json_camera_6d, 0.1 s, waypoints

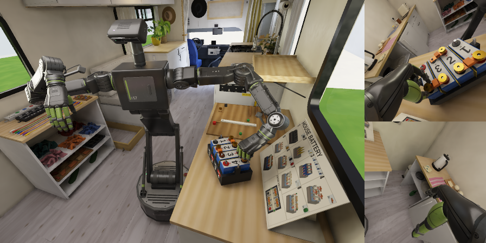R -455 -9 680, 6 83 56, 32 51 -79, 96, tips 15 -12 123, 21 106 124, 4 106 125, -13 107 122, -28 104 102. L 293 168 775, 6 83 56, 98 -14 10, 5, tips 5 -32 124, 25 -59 125, 7 -44 70, -10 -42 61, -21 -40 57. Base. Camera 726, -7 -83 -56
{"right": {"position": [-0.455, -0.009, 0.680], "rotation": [0.945, -0.226, 0.238, 0.323, 0.514, -0.795], "gripper": 0.096, "thumb": [0.015, -0.012, 0.123], "index": [0.021, 0.106, 0.124], "middle": [0.004, 0.106, 0.125], "ring": [-0.013, 0.107, 0.122], "little": [-0.028, 0.104, 0.102]}, "left": {"position": [0.293, 0.168, 0.775], "rotation": [-0.165, -0.543, 0.823, 0.984, -0.144, 0.102], "gripper": 0.005, "thumb": [0.005, -0.032, 0.124], "index": [0.025, -0.059, 0.125], "middle": [0.007, -0.044, 0.070], "ring": [-0.010, -0.042, 0.061], "little": [-0.021, -0.040, 0.057]}, "base": [0.000, 0.000, 0.000]}

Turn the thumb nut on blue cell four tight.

{"right": {"position": [-0.455, -0.009, 0.680], "rotation": [0.944, -0.227, 0.237, 0.323, 0.513, -0.795], "gripper": 0.096, "thumb": [0.015, -0.012, 0.123], "index": [0.021, 0.106, 0.124], "middle": [0.004, 0.106, 0.125], "ring": [-0.013, 0.107, 0.122], "little": [-0.028, 0.104, 0.102]}, "left": {"position": [0.293, 0.168, 0.775], "rotation": [-0.161, -0.542, 0.825, 0.985, -0.140, 0.101], "gripper": 0.000, "thumb": [0.006, -0.042, 0.123], "index": [0.025, -0.051, 0.123], "middle": [0.007, -0.044, 0.070], "ring": [-0.010, -0.042, 0.061], "little": [-0.021, -0.040, 0.056]}, "base": [-0.001, 0.000, 0.000]}
